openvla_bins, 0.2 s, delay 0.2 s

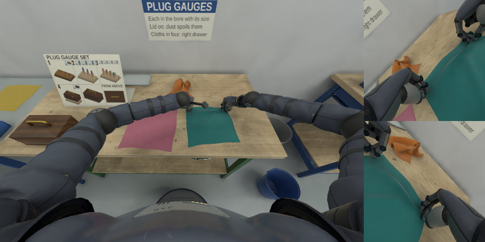R 270 -66 757, -1 57 82, -28 -79 54, 0, tips 17 44 122, 24 57 125, 5 55 124, -10 43 56, -22 42 51. L 44 -64 742, 1 56 83, -26 80 -54, 0, tips 15 -54 119, 23 -51 124, 5 -41 118, -10 -41 62, -21 -39 57. Base. Head 0 54. Camera 1493, 0 -58 -81

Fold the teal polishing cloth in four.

128 128 128 128 128 128 0 128 128 128 128 128 128 128 128 128 128 128 128 128 128 128 129 129 128 128 125 127 37 128 130 128 129 126 128 127 126 128 128 128 128 128 128 128 128 128 128 128 128
